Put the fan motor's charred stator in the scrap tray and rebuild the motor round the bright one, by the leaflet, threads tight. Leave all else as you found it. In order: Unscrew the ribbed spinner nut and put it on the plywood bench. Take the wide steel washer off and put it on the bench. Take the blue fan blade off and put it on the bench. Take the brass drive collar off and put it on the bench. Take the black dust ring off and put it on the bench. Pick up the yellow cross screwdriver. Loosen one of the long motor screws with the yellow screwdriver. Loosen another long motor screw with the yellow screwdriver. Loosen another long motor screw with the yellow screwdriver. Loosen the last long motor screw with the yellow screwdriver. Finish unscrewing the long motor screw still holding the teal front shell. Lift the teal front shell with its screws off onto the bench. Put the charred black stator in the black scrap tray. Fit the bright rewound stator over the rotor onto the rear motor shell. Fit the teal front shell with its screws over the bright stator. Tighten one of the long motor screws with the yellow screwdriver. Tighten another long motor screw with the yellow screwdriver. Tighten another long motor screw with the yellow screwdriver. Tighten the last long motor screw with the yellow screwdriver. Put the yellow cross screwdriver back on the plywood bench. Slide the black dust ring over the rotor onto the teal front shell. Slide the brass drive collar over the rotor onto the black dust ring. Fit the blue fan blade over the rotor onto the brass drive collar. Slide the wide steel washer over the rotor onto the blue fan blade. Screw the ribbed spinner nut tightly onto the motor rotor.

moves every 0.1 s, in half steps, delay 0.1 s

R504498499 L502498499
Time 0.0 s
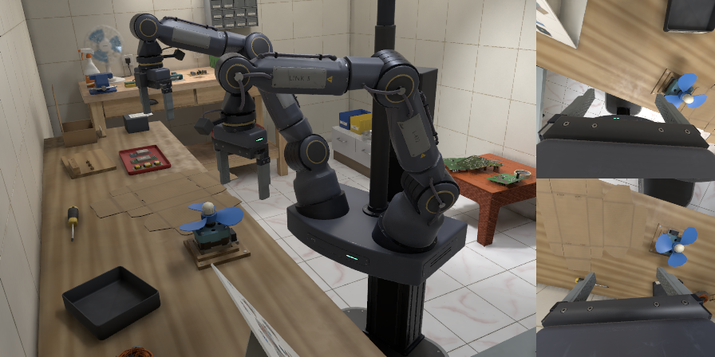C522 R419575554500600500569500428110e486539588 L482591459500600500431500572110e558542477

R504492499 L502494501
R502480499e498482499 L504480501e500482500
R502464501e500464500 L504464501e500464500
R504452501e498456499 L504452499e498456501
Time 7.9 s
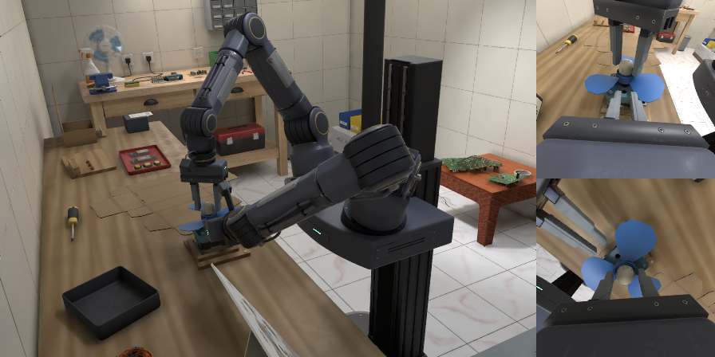C522 R454628514500600500402500520044e483524571 L460631501462541583591500542016e539563421

L493500512
L500498506
hold
R501498502500500500460
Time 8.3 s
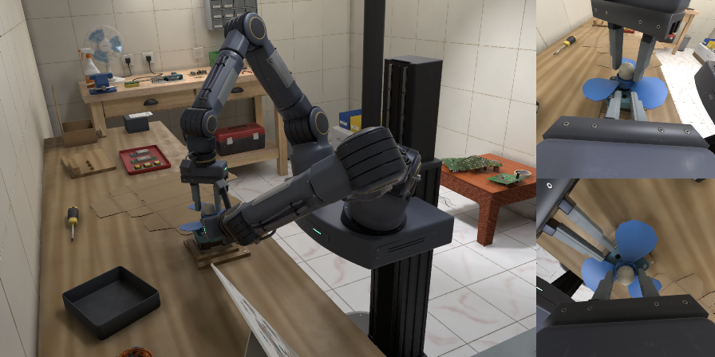C522 R454628514500600500402500520044e483524571 L459631502461541583591500542016e538564422

R501498502500500500460
R501500502500500500460
hold
R502498501500500500463
hold
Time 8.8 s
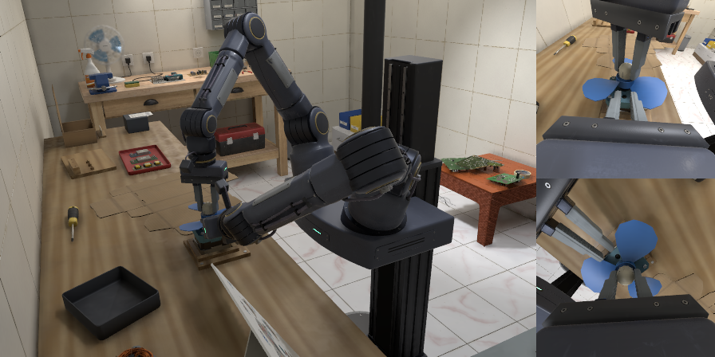C522 R454628514500600500402500520029e483524571 L459632502461541583591500542016e538564422

hold
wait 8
R502498501500450500500
R502498501500400500500
R502498501500382500500
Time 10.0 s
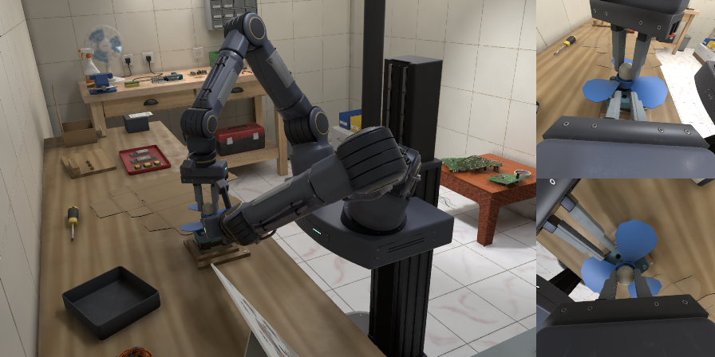C522 R454628514500600500400500496029e481524572 L459631502462541583591500542016e538564422

R502498501500380500500
R502498501499378498500
R503498503499378498500e467518523
R503498503500378500500
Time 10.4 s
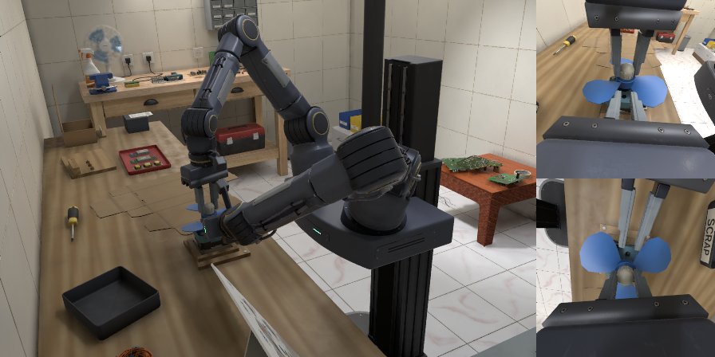C522 R454628514500600500440500420029e475527576 L459631502461541583591500542016e538564422

R502498501500378500500
R502498501502378499500
R502498501502380499500
R503498503502382499500e472524518
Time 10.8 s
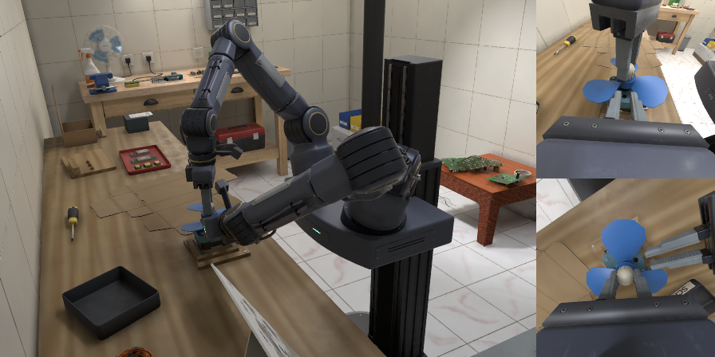C522 R454628514500600500527500404029e470530580 L459632502461541583591500542016e538564422

R501498504500380500500
R501498504500378500500
R503498503502380499500
R501498502502380501500e472526511
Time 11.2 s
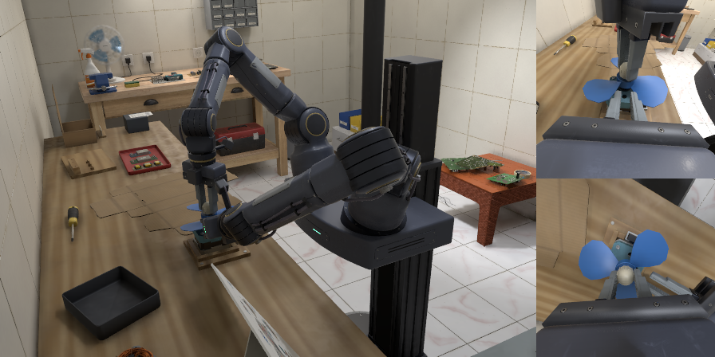C522 R454628514500600499592500460029e465535584 L459631502461541583591500542016e538564422

R501498502501378502500
R501498502500380500500
R502498501500380500500
R501498502501382502500e474532513
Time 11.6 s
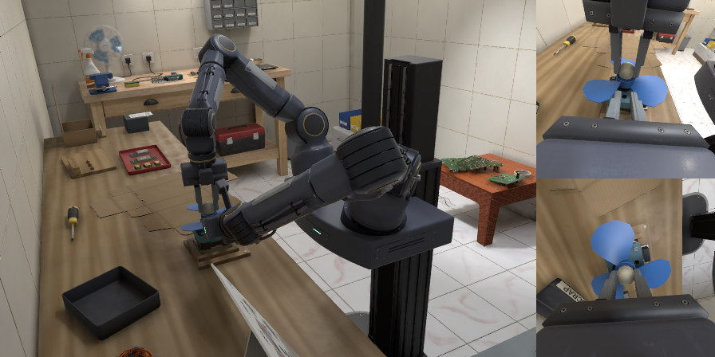C522 R454628514501600500588499547029e460541586 L459631502461541583591500542016e538564422

R501498502501378502500
R501498502500378500500
R501498502500380500500
R501498502500380500500e476534510
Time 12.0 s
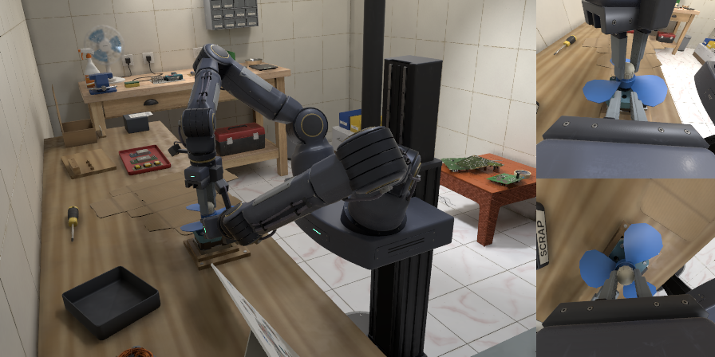C522 R454628514500600500518499598029e455547589 L459631502461541583591500542016e538564422

R502498501500380500500
R502498501500378500500
R502498501500378500500e479536507
R502498501500382500500
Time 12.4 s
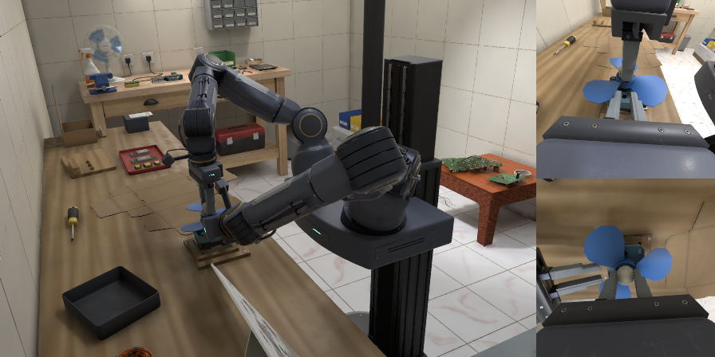C522 R454628514500600501435499576029e450554590 L459631503461541583591500542016e538564422

R502498501500386500510
R502498501500426500509
R502498501
hold
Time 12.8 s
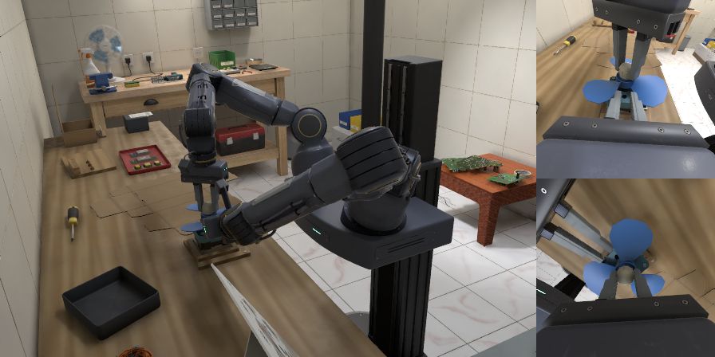C522 R454628514500600500402500520029e448558591 L459631503461541583591500542016e538564422

hold
hold
R501500502500508500500
R501498502500550500500e502494499
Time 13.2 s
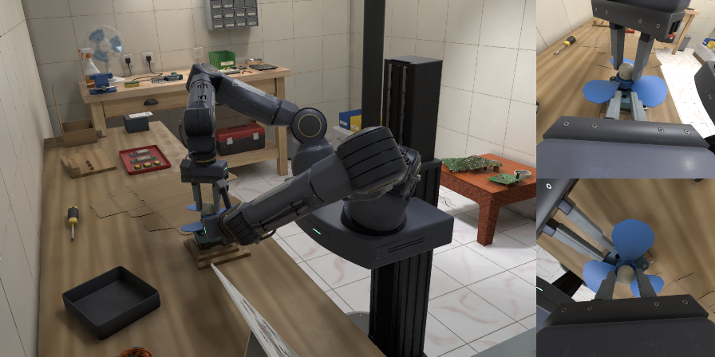C522 R454628514500600500402500521038e448558591 L459632503461541583591500542016e538564422

R502498501500594500500
R502498501500614500500
R502498501500622500500
R500498500498624501500e517472494
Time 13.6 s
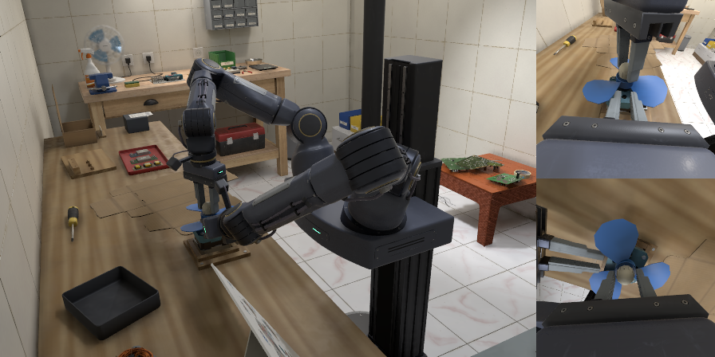C522 R454628514500600501437499577038e451552590 L459632503461541583591500542016e538564422

R500498500498622501500
R502500501500618500500
R502498501500620500500
R501498502500620500500e520474491
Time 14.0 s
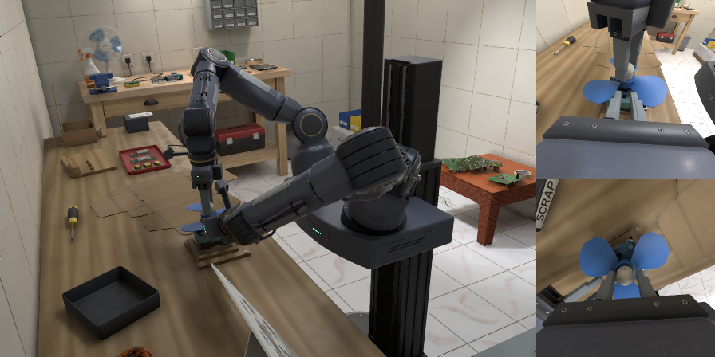C522 R454628514500600500522500598038e456545588 L459632503461541583591500542016e538564422

R501498502500620500500
R502498501500618500500
R502498501498622501500
R502498501498622501500e520478489
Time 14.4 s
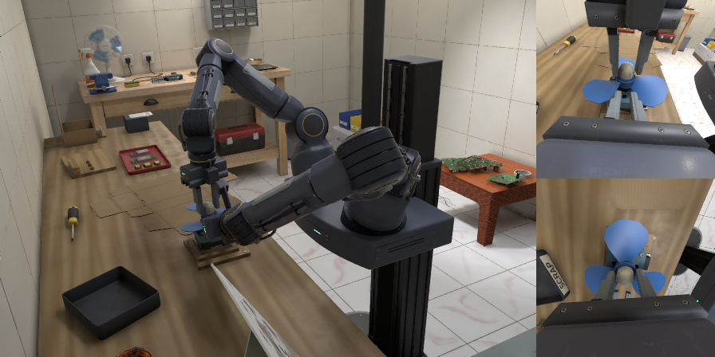C522 R454628514500600500590500543038e462539586 L459631503461541583591500542016e538564422

R501498502500618500500
R501498502500620500500
R502498499500624500500
R502498501499618498500
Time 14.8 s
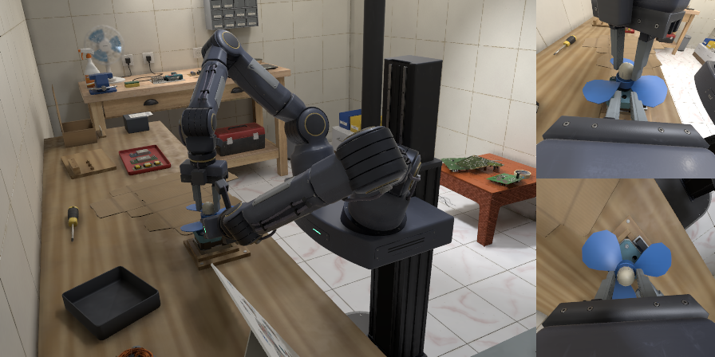C522 R454628514500600500590501457038e466534582 L459631503461541583591500542016e538564422

R501498502498622501500e519484487
R501498502498620501500
R502500501500620500500
R502498501500620500500
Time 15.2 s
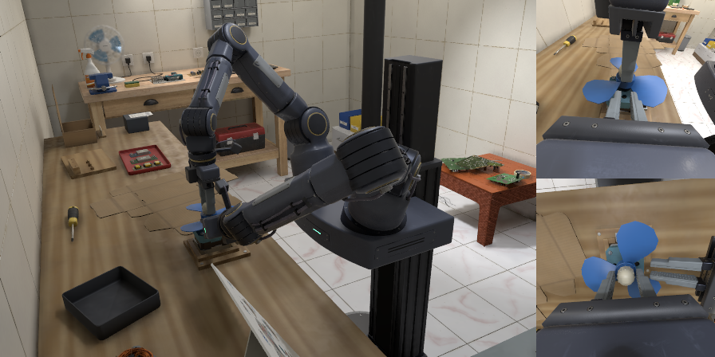C522 R454628514500600500521500402038e472530579 L459631503461541583591500542016e538564422

R502498499500618500500
R502498501500622500500
R501498502498622501500e521488484
R501498502498620501500
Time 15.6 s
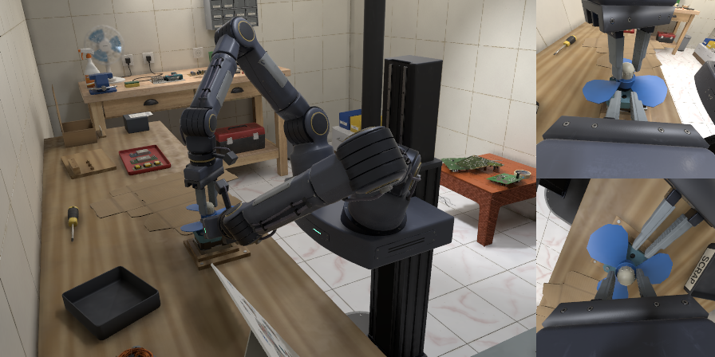C522 R454628514500600501438500422038e477526575 L459631502461541583591500542016e538564422

R501500502500620500500
R502498501500620500500
R502498501500614500462
R502498501500572500500
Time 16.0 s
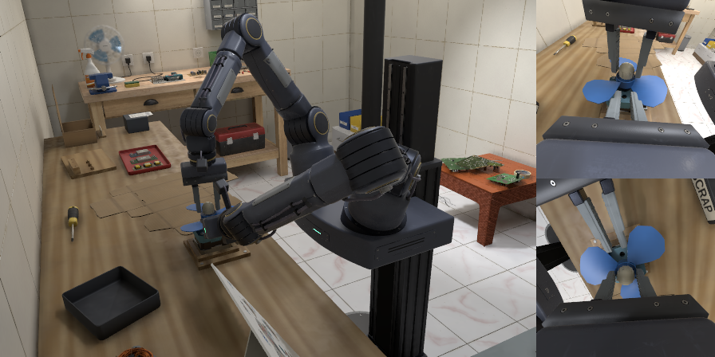C522 R454628514500600500400500499038e483524571 L459632502461541583591500542016e538564422

R501500502
hold
hold
R502498501498500501500
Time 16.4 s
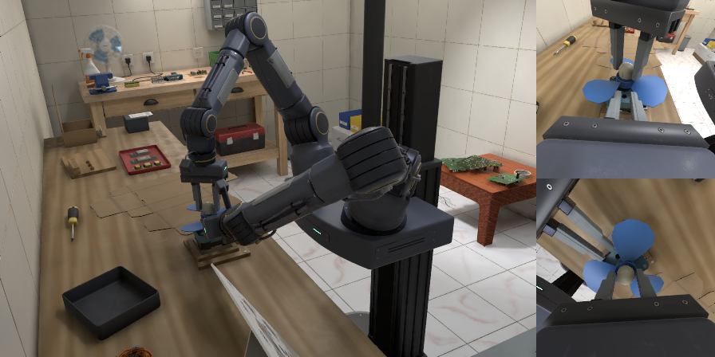C522 R454628514500600501402500520038e483523570 L459631502461541583591500542016e538564422

hold
R501498502500500500500
hold
hold
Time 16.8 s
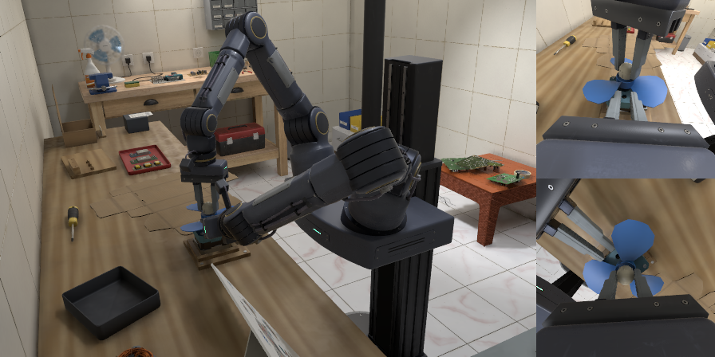C522 R454628514500600500402500520029e483523570 L459631502461541583591500542016e538564422

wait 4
R501500502
hold
hold
R501502504501450502500
R501502504501400502500
R501504504500378500500
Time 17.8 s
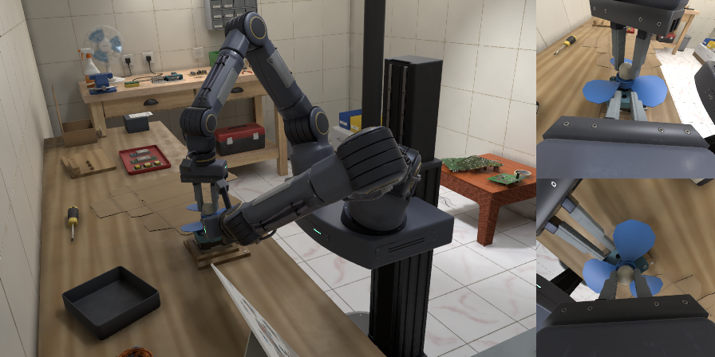C522 R454628514500600500400500496029e481524572 L459631502461541583591500542016e538564422

R501504502500378500500
R501504502501376502500
R501504502501378502500
R501504502500376500500e468520521
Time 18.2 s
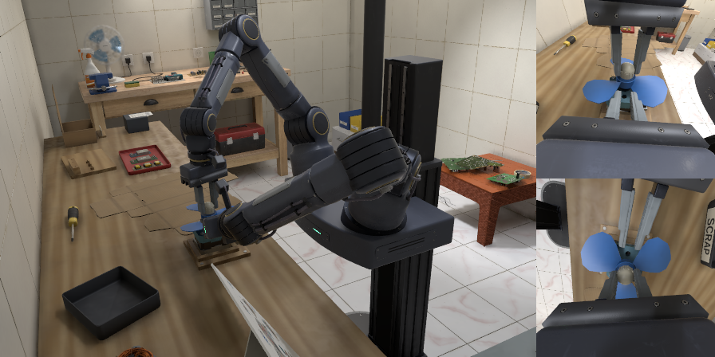C522 R454628514500600500440500420029e477527576 L459631502461541583591500542016e538564422

R501502502500378500500
R502502501500378500500
R502502501500378500500
R502502501500376500500e470522518
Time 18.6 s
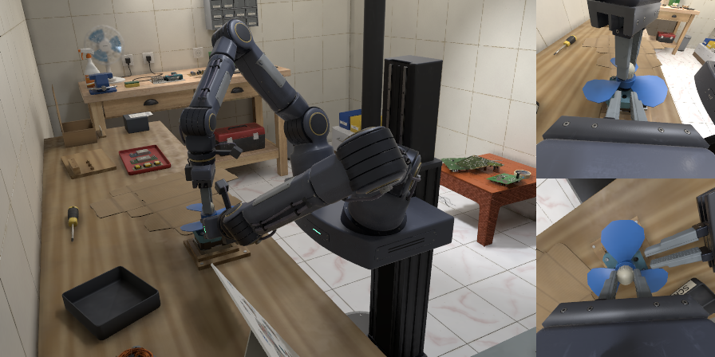C522 R454628514500600500525500403029e471530580 L459632502461541583591500542016e538564422

R503504503500378500500
R501504504500380500500
R501504504500378500500
R501502502500376500500e469528516
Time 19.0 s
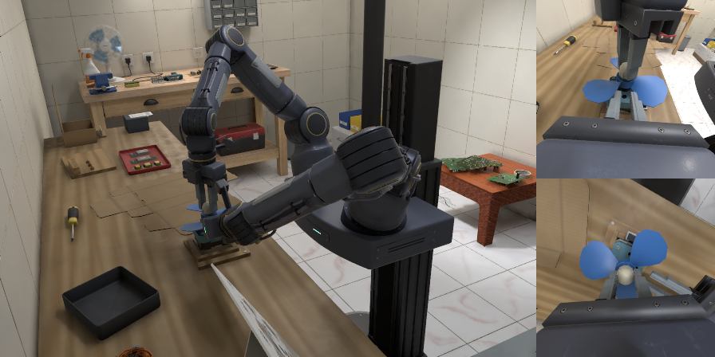C522 R454628514500600500591500459029e466534583 L459631502461541583591500542016e538564422

R502502501500376500500
R502504501500378500500
R502504501500376500500
R503504503500376500500e471534514
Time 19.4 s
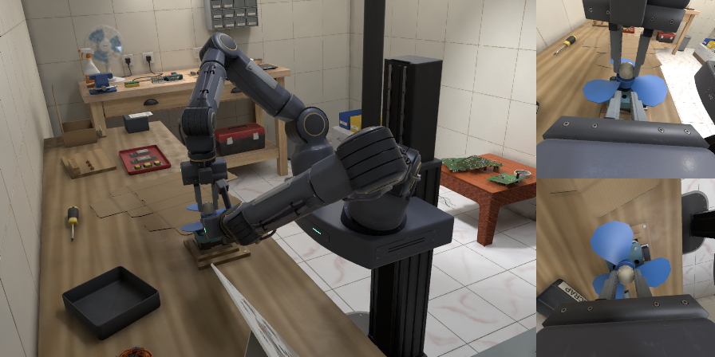C522 R454628514500600500594500535029e462538586 L459631503461541583591500542016e538564422

R501504504500378500500
R501504504500378500500
R501504502500376500500e473536509
R501502502501378502500
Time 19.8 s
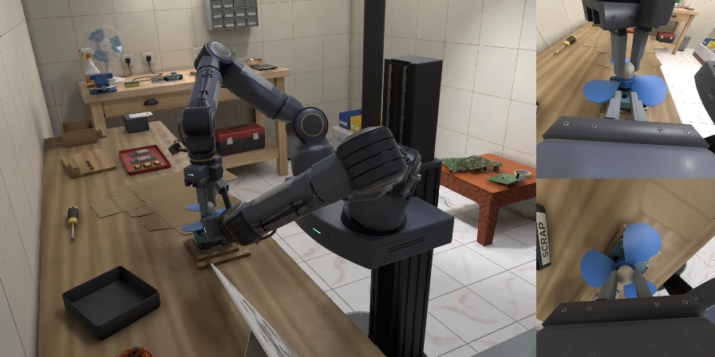C522 R454628514500600500518500598029e455546589 L459631502461541583591500542016e538564422

R501502502501380502500e475538507
R501504502501378502500
R501504502500378500500
R501504502500376500500e479538506
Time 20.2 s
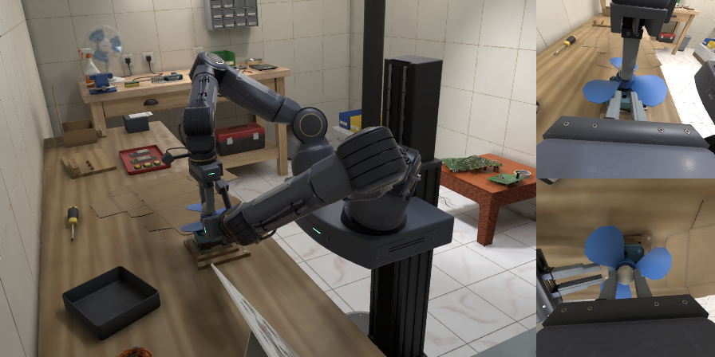C522 R454628514500600500435500576029e451553591 L459631503461541583591500542016e538564422

R501504502501386502510
R501504502500426500509
R501504502500472500500
hold
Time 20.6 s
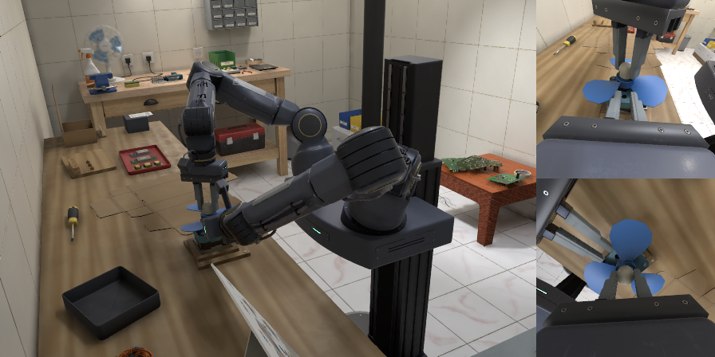C522 R454628514501600500402501521029e448558591 L459631503461541583591500542016e538564422

hold
R502498501
R502498501500508500500
R502498501500550500500e505490497
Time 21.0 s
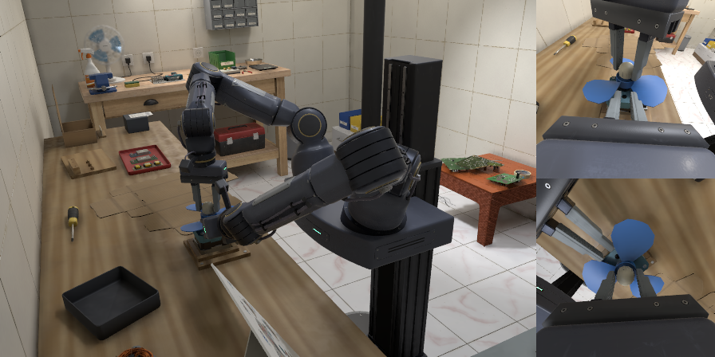C522 R454628514500600500402500521038e448557591 L459631503461541583591500542016e538564422

R502498501500596500500
R502498501500616500500e517470494
R501498502500618500500
R501498502500622500500e518470491
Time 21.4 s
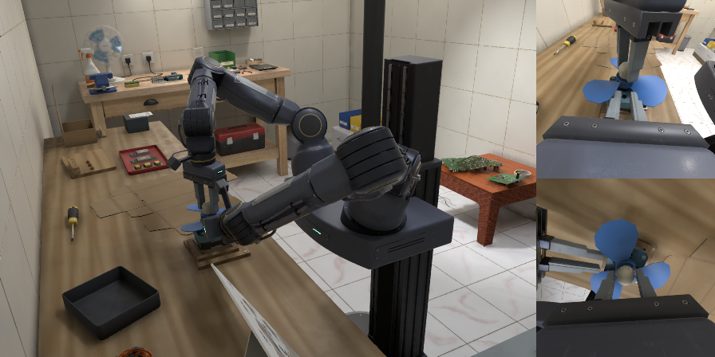C522 R454628514500600500437500578038e452551590 L459631503461541583591500542016e538564422

R502498501500622500500
R502498501500620500500
R502498499500620500500e520474489
R502498499500620500500
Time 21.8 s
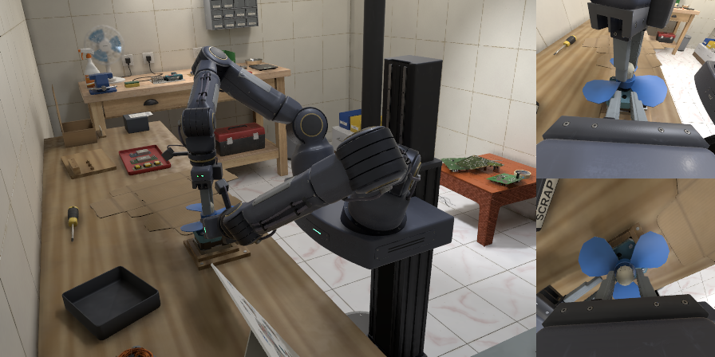C522 R454628514500600500523500597038e457545588 L459631503461541583591500542016e538564422

R501498502500618500500
R501498502500620500500
R502498501500620500500e517478487
R501498502500622500500
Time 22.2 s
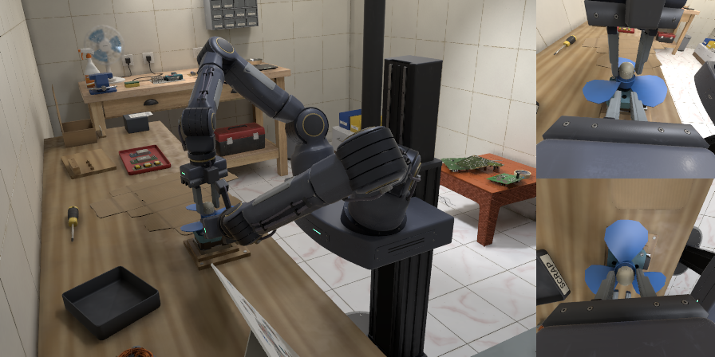C522 R454628514500600500590500543038e462539586 L459631503461541583591500542016e538564422

R501500502500620500500
R502500501500622500500
R502498501500622500500
R502498501500622500500e521482486
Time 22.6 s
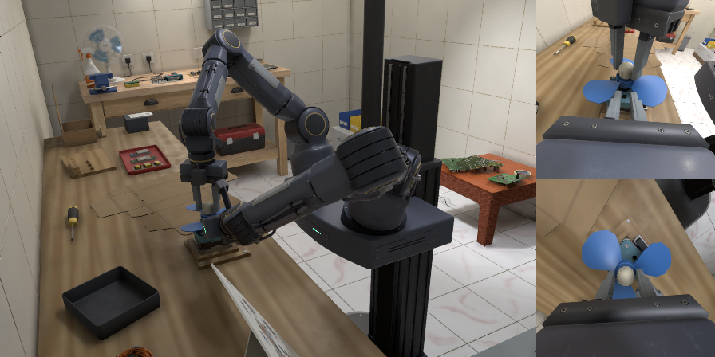C522 R454628514500600500590500456038e467533582 L459631502461541583591500542016e538564422

R501498502500618500500
R501500502500622500500
R501498502498622501500
R502498501498622501500
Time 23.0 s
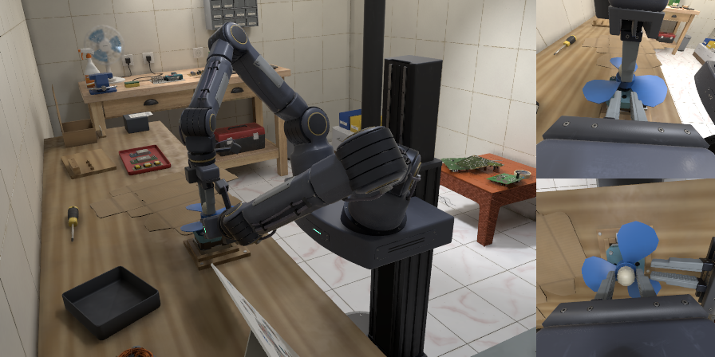C522 R454628514500600501522500403038e472529579 L459631502461541583591500542016e538564422

R502498501500620500500e520488482
R501498502500622500500
R501498502500620500500
R502498501500620500500
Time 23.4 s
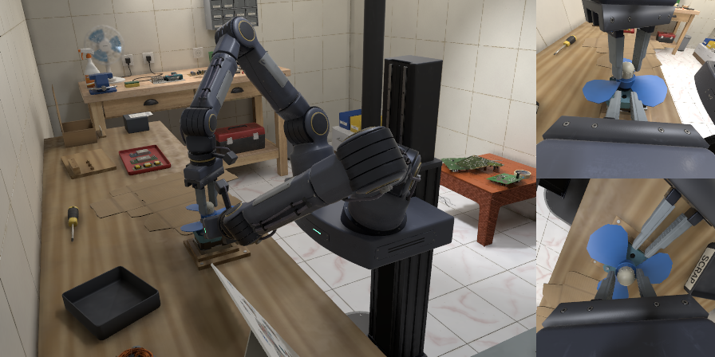C522 R454628514500600500437500422038e478526575 L459632502461541583591500542016e538564422

R502498499500620500500
R501498502498618501500e520490482
R501500502500612500462
R501500502500572500500
